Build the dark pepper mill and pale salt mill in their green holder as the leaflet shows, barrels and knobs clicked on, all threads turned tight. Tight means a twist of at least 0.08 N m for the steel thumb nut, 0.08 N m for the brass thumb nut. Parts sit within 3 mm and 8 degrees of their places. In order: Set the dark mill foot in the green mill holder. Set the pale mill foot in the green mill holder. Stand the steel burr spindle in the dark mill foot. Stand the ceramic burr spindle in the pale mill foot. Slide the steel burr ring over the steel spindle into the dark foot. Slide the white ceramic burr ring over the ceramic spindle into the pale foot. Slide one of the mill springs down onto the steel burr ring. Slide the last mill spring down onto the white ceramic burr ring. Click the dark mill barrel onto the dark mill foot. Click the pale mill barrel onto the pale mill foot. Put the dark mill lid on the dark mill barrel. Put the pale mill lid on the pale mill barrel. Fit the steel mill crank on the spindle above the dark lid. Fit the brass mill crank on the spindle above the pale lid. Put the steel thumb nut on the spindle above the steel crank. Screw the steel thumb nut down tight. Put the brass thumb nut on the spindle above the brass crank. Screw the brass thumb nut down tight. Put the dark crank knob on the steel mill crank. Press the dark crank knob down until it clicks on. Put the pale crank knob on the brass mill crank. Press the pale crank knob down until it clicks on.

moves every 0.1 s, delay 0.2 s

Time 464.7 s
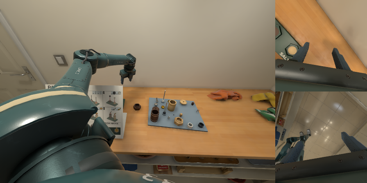C537 R657552188500600500568500427110e588493219 L476610424480594528581500559066e446542348 E547537

B490465499
B489464499
B489463499
B489464499
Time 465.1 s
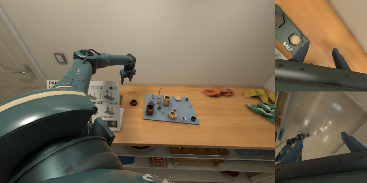C537 R657552188500600500568500427110e589493217 L476610424480594528581500559066e446542346 E547537

B490465499
B491467499
B492470499
B492474499
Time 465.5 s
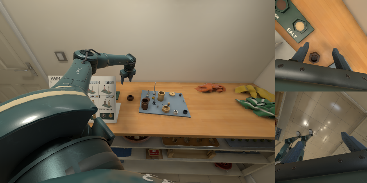C537 R657552188500600500568500427110e589493218 L476610424480594528581500559066e446542347 E547537

B494479499
B495484499
B497489500
hold
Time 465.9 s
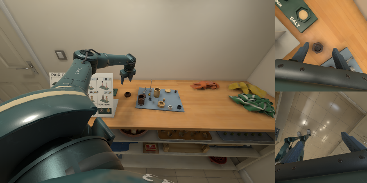C537 R657552188500600500568500427110e589493219 L476610424480594528581500559066e446542348 E547537

hold
hold
hold
hold
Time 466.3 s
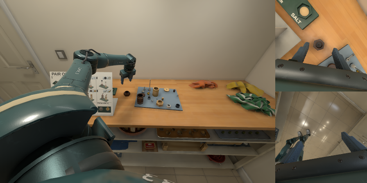C537 R657552188500600500568500427110e588493219 L476610424480594528581500559066e445542348 E547537

L500508499
L499519499
L498532498
L499541498
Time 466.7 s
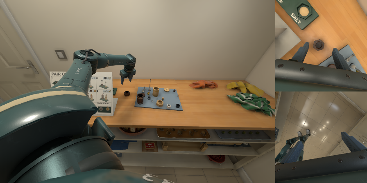C537 R657552188500600500568500427110e588493220 L476611424480594528581500559066e446542348 E547537

L499545498
L500543499
L500534500
L500523500
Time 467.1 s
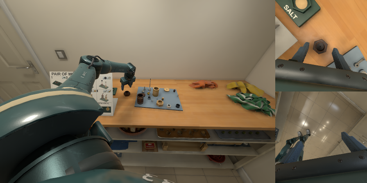C537 R657552188500600500568500427110e588493219 L475627423480594527581500559066e449548349 E547537

L500512500
hold
L500501500
L500500500500500500476
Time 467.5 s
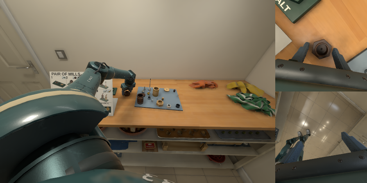C537 R657552188500600500568500427110e588493219 L475639423480594527581500559066e453554349 E547537

hold
hold
L500500500
hold
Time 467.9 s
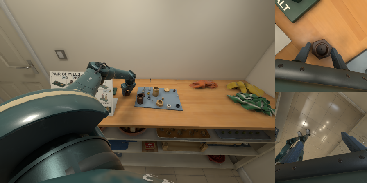C537 R657552188500600500568500427110e588493219 L475639423480594527581500559053e453554349 E547537

hold
L500500500500500500492
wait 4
L500492500
L500482500
L499468499500498500500
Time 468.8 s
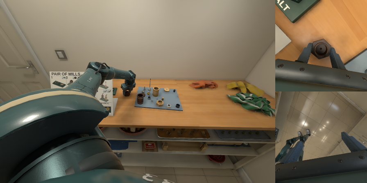C537 R657552188500600500568500427110e588493219 L475639423480594527581500559049e453554349 E547537

L498459498500495500500
L496457496500489500500
L493461494500484500500
L492472493500482500500e497485499
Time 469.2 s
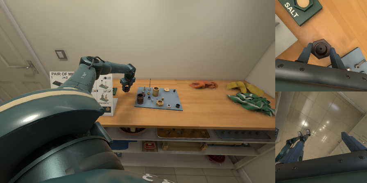C537 R657552188500600500568500427110e589493219 L475622422478594526576499565049e447546349 E547537

L492483493500481501500e503490501
L493488493500481501500
L493489492500481500500
L492488492500481500500
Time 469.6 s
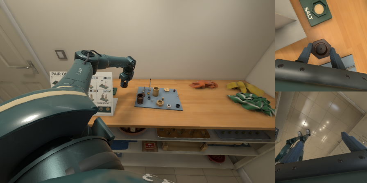C537 R657552188500600500568500427110e588493219 L472613419472594520558500581049e446542348 E547537

L492489492500481500500
L493489492500481500500
L493489492500481500500
L493488492499481500500
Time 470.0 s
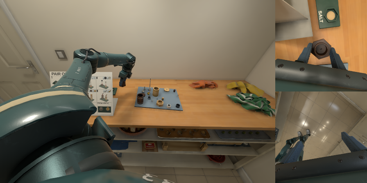C537 R657552188500600500568500427110e588493219 L468609416468594512533500594049e446541348 E547537

L493489492499481500500
L494489492500481500500
L494489492500481500500
L493488492500481501500
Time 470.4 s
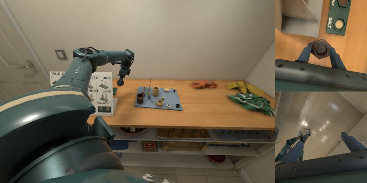C537 R657552188500600500568500427110e588493219 L465604412466594501506501600049e446540348 E547537

L493488492500481501500
L494489492500482500500
L494490492500482500500
L494491493500482500500
